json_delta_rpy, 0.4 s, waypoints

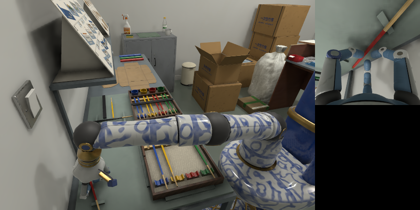R 745 -1 28, 21 -17 -96, 94 29 15, 18, tips 0 -18 133, 15 8 133, -15 9 132. Base. Camera 608 395 569, -21 -81 -54, -97 25 0

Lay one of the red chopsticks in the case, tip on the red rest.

{"arm": {"position": {"x": -0.6, "y": 1.6, "z": -3.2}, "rotation": {"roll": 0.0, "pitch": 0.0, "yaw": 0.3}, "thumb": {"thumb_x": 0.0, "thumb_y": 0.3, "thumb_z": 0.2}, "index": {"index_x": 0.3, "index_y": 0.1, "index_z": 0.2}, "middle": {"middle_x": -0.3, "middle_y": 0.1, "middle_z": 0.2}}}
